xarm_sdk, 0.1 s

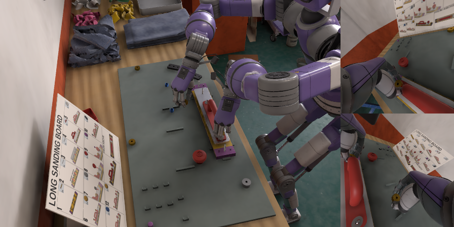R 519 -46 85, 1 0 -100, 77 64 1, 17, tips 15 29 124, 24 61 126, 6 62 125, -10 43 56. L 428 132 72, 0 0 -100, -57 -82 0, 18, tips 16 -30 124, 23 -63 125, 7 -63 125, -10 -43 56. Base. Camera 695 855 915, -9 -71 -70, -98 19 -7
right.set_servo_cartesian([519.2, -45.5, 85.2, 179.7, 0.2, 129.7])
right.set_gripper_position(154)
right.move_thumb(14.8, 29.4, 124.0)
right.move_index(23.9, 61.3, 125.6)
right.move_middle(5.8, 62.3, 124.9)
right.move_ring(-9.9, 43.0, 55.9)
left.set_servo_cartesian([428.2, 131.5, 72.0, -179.9, 0.1, -34.4])
left.set_gripper_position(157)
left.move_thumb(15.9, -30.4, 124.1)
left.move_index(23.4, -63.0, 124.9)
left.move_middle(6.8, -63.3, 124.9)
left.move_ring(-10.0, -43.1, 56.0)
base.move(0.0, 0.0, 0.0)

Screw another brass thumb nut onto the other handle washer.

right.set_servo_cartesian([475.2, -48.1, 120.0, 180.0, 0.1, 129.7])
right.set_gripper_position(23)
right.move_thumb(16.8, 45.9, 119.0)
right.move_index(22.0, 51.8, 122.6)
right.move_middle(5.8, 55.3, 121.9)
right.move_ring(-9.9, 42.2, 56.5)
left.set_servo_cartesian([428.3, 131.0, 72.0, -179.9, 0.0, -34.5])
left.set_gripper_position(27)
left.move_thumb(18.3, -46.6, 119.0)
left.move_index(22.5, -54.8, 122.4)
left.move_middle(6.1, -54.9, 121.3)
left.move_ring(-10.0, -43.2, 56.0)
base.move(0.1, 0.0, 0.0)
